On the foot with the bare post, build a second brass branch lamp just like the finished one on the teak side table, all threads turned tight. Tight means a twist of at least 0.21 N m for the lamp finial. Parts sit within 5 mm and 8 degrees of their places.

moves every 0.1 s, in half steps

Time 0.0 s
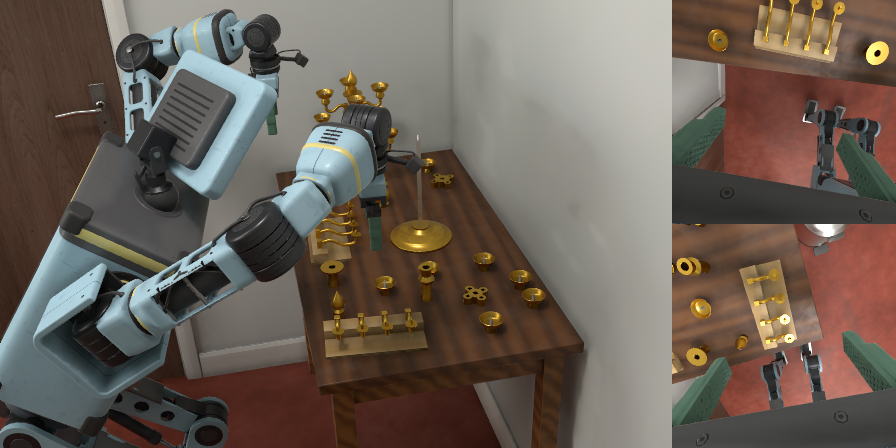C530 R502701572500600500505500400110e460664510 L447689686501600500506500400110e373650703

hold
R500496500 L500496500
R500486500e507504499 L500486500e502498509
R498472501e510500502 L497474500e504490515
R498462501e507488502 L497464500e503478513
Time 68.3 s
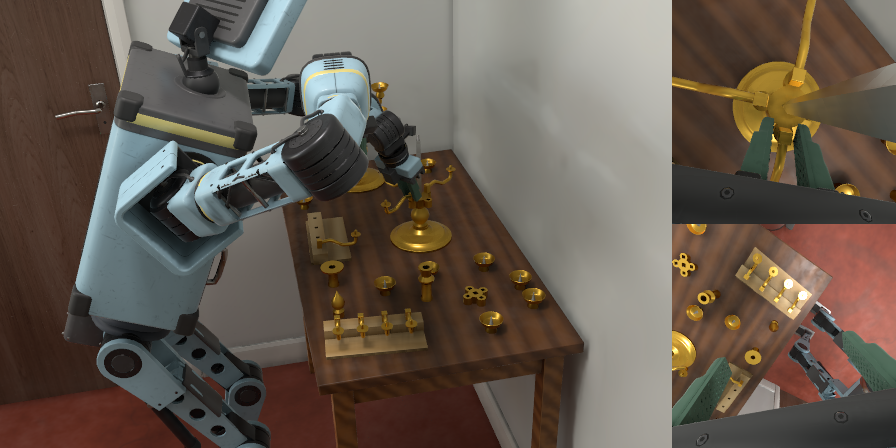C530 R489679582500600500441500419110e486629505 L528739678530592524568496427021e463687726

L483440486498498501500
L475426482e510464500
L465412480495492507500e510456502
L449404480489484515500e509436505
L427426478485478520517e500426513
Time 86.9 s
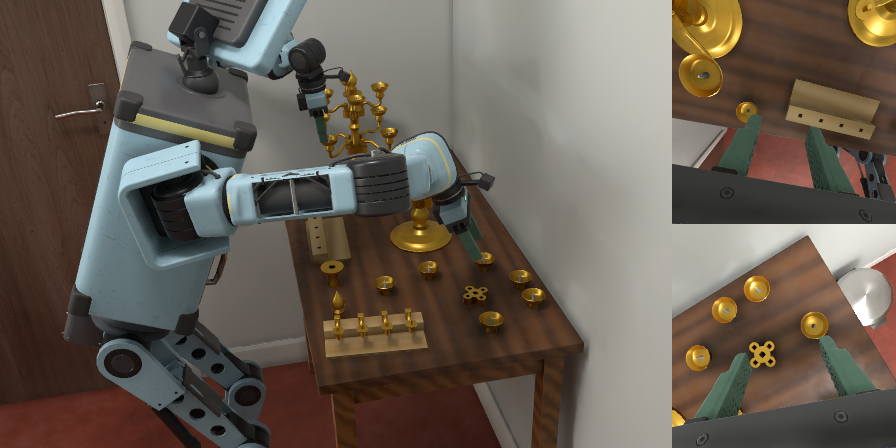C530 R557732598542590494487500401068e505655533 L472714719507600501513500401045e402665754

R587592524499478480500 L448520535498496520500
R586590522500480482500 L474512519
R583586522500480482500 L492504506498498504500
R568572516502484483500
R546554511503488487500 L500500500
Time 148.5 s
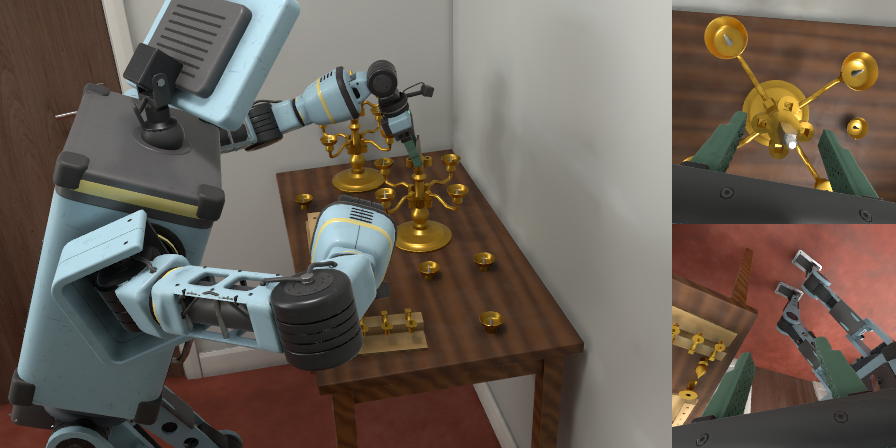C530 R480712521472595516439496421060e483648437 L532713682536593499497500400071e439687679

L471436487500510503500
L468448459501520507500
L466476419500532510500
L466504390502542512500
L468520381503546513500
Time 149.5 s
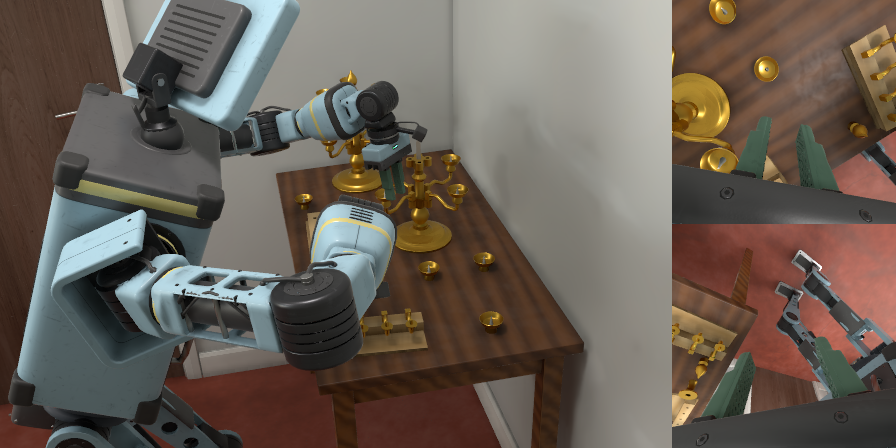C530 R480712521473595516439496421060e483648437 L515716633514599490433502426026e444690674

L477546391508546509500e538510468
L479550393508546509500e543508464
L480552394509546508500e545504460
L481556399511544507500e544512450
L479560400511546507500
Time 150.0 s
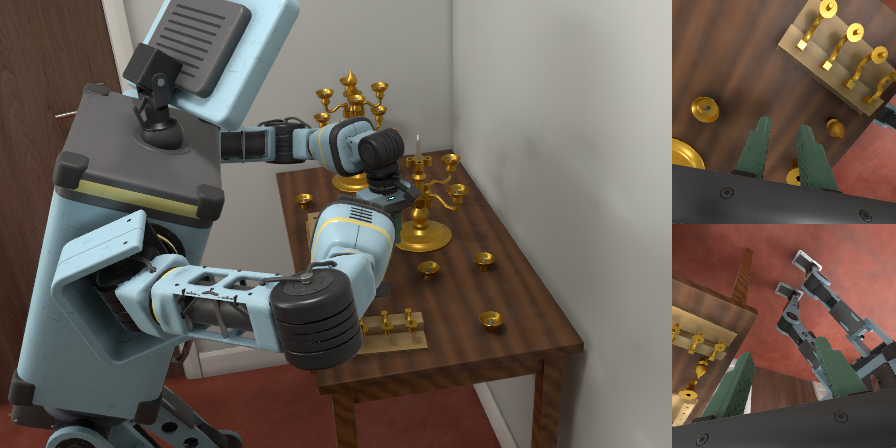C530 R480712521473595516439496421060e483648437 L510729608504600495410501456026e455692664

L480566404511546504500
L481570412511544504500
L487566431510538502500
L491558455508530501500
L495540478504518499500
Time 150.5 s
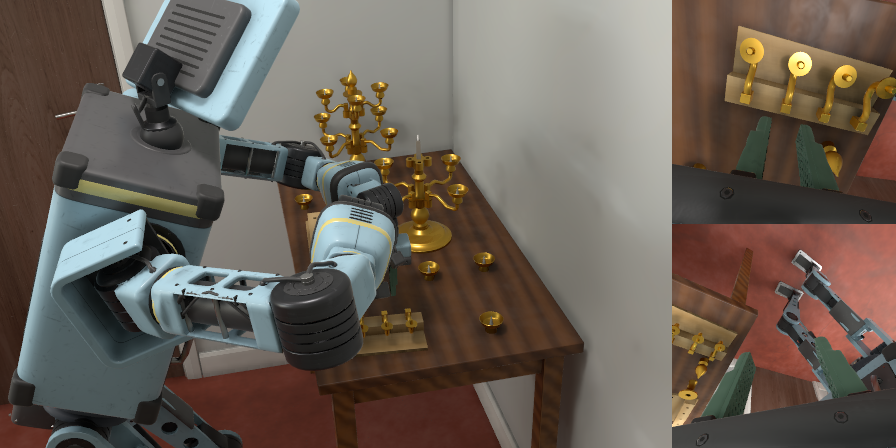C530 R480712521473595516439496421060e483648437 L506746588501600505400501492026e463700649

L496518493
L500504500500502500500
hold
hold
L500520500
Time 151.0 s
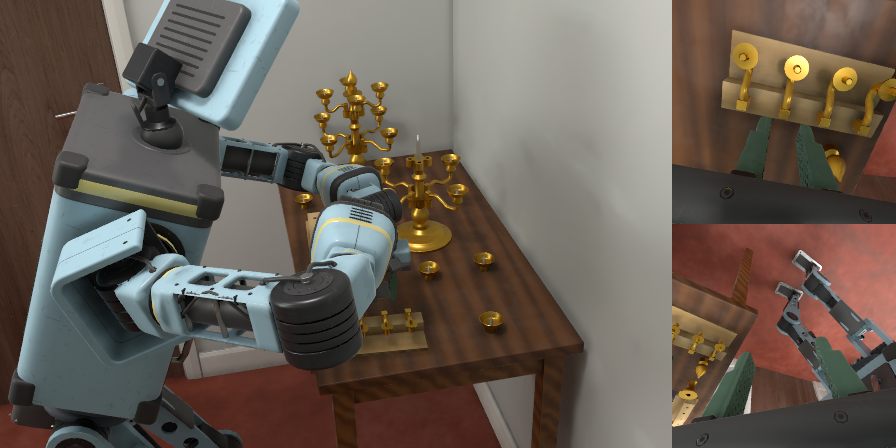C530 R480712521473595516439496421060e483648437 L505749587501600506400501496026e463701648

L500540503
L498554504
L501554504
L500544503
L500526500
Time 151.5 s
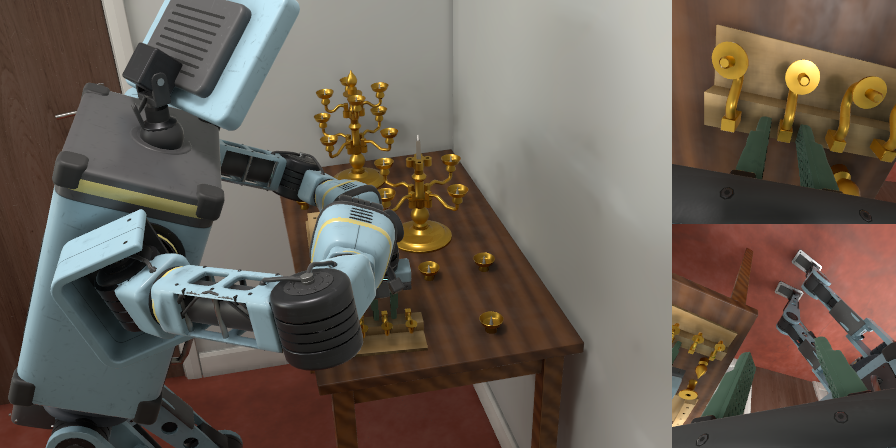C530 R480712521473595516439496421060e483648437 L506761588501600506400501495026e460706647

L498512501
hold
L500500500
L500500500498498501474
hold
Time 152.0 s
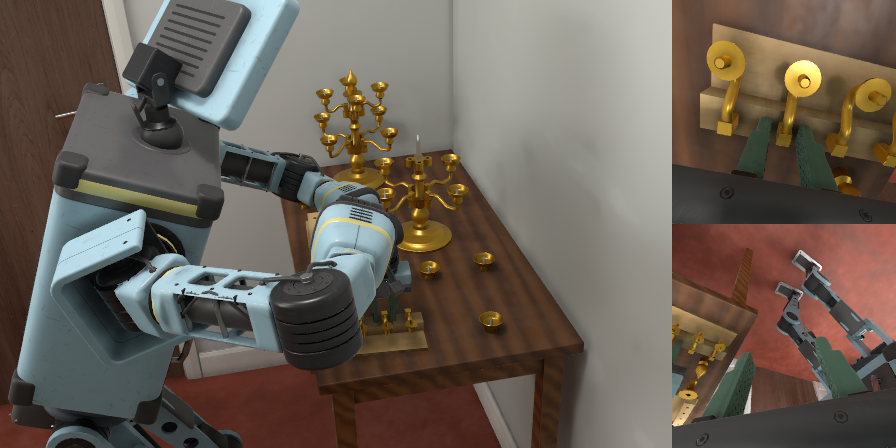C530 R480712521473595516439496421060e483648437 L505762588500600505400501495018e460706647

L500500500500500500500
hold
hold
hold
L502484499
L502466499
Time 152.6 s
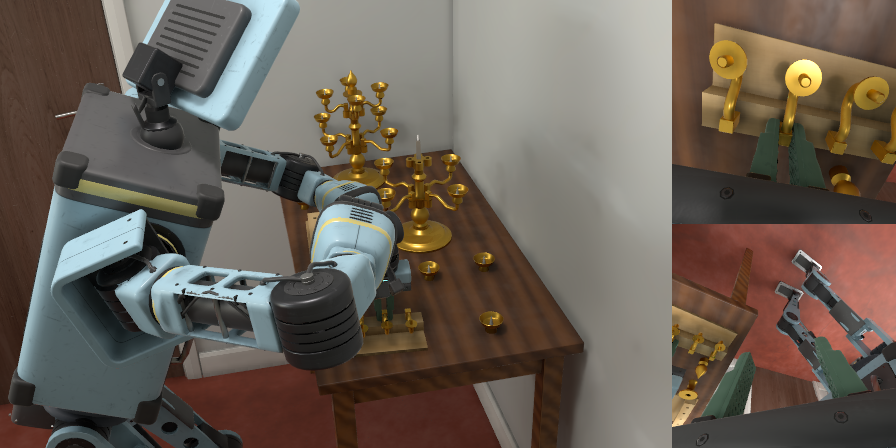C530 R480712521472595516439496421060e483648437 L505760588501600505400501495011e460706647

L500456500
L501456504
L507444520e507468520
L513428541498502501500
L521420566
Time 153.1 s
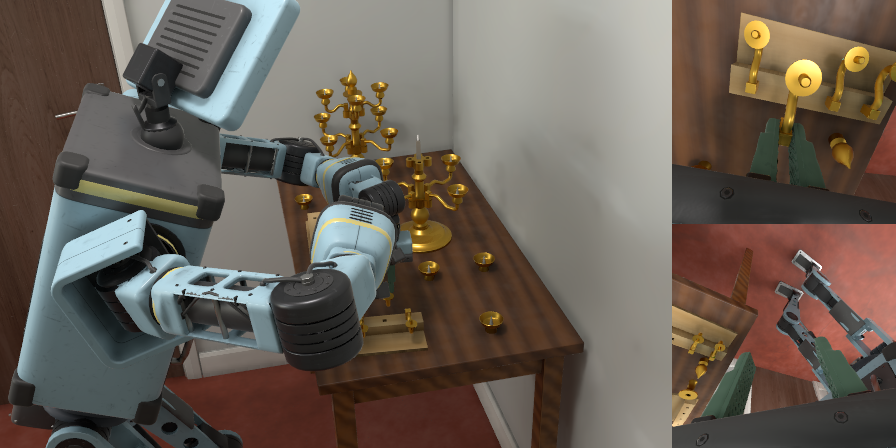C530 R480712521472595516439496421060e483648437 L507745594501600505400501496011e461699652

L525420583497502500500
L528424594497502500500
L529430598498504501500
L532434601
L532436601500502500500
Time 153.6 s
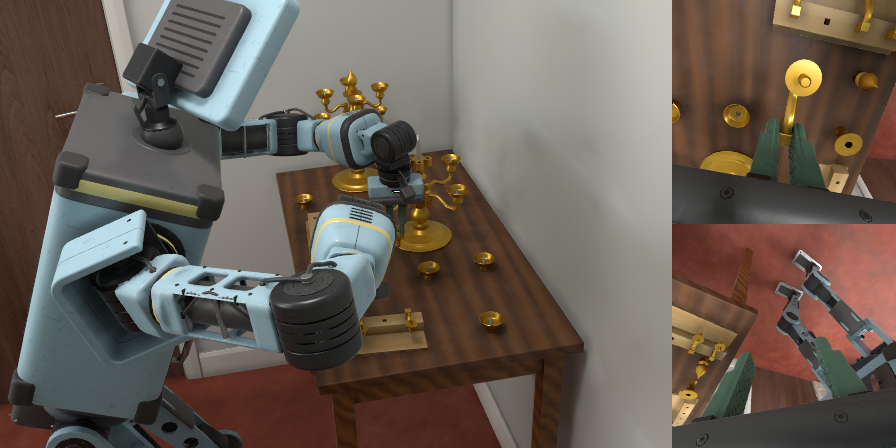C530 R480712521473595516439496421060e483648437 L515726619500600504400500498011e457687664

L533440602499502498500
L533444605499502498500
L534446607498502501500
L534450610498502501500
L534456612499504498500e498460510
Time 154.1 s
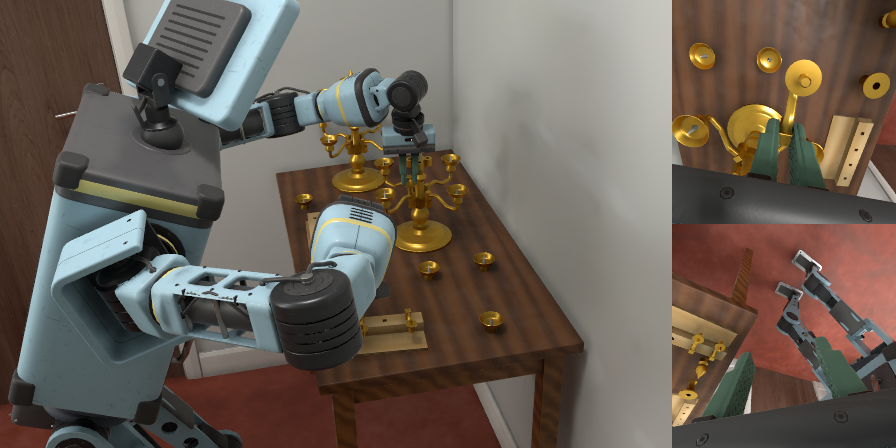C530 R480712521473595516439496421060e483648437 L525711648500600501400500501011e454677670

L532462614e504460505
L531470612500502500500
L527482608500502500500
L522496589
L512508565502502499500
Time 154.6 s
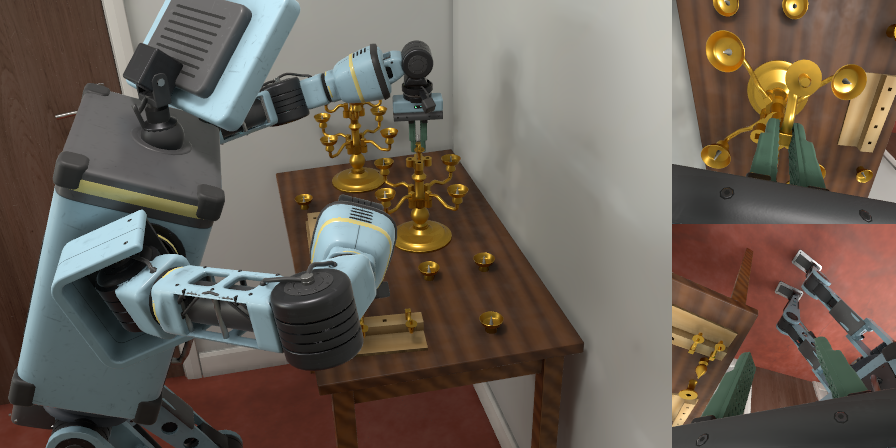C530 R480712521473595516439496421060e483648437 L532706675500600500400500503011e457669668

L507508533
hold
hold
hold
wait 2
L500502500
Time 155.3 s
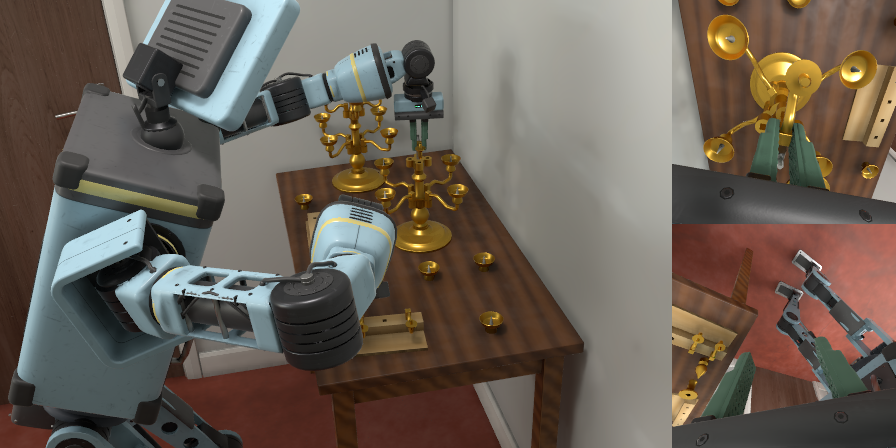C530 R480712521473595516439496421060e483648437 L533706678501600501400501503011e458669667

hold
hold
hold
L500510500
L498518501
L498518501
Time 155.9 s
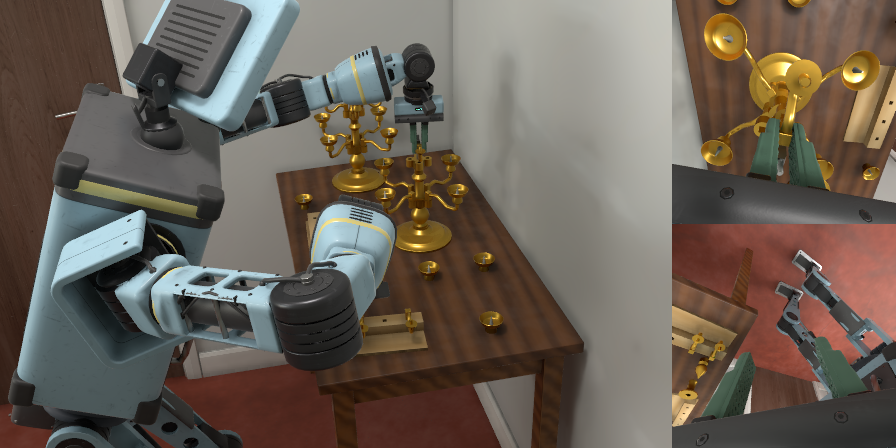C530 R480712521473595516439496421060e483648437 L533709678501600501400500503011e457670668

L500510500
L500510500
L500508500
L500506500
hold
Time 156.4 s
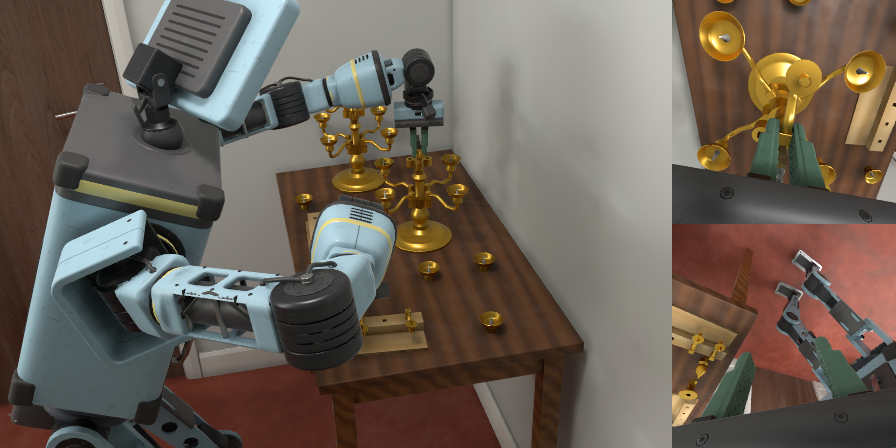C530 R480712521473595516439496421060e483648437 L533711678501600501400501503011e457671668

hold
hold
L500504500
L500510500
L500514500
L500514500
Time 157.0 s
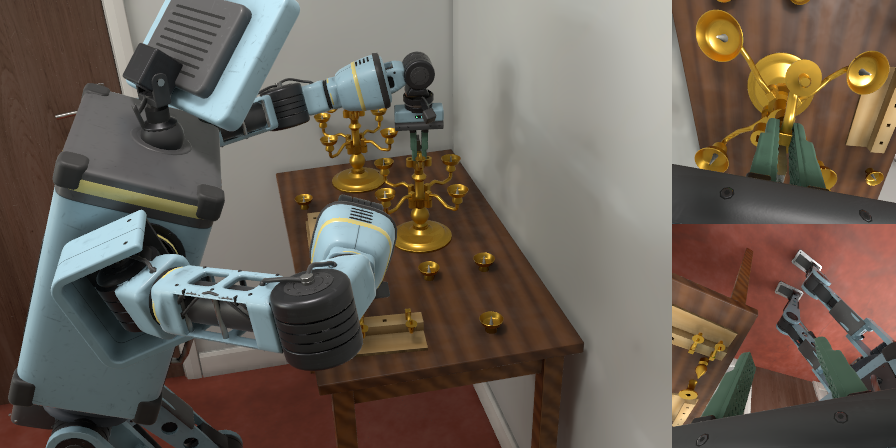C530 R480712521473595516439496421060e483648437 L533713678501600501400501503011e457672668

hold
hold
hold
L500502500498500501510
hold
L500502500500500500500
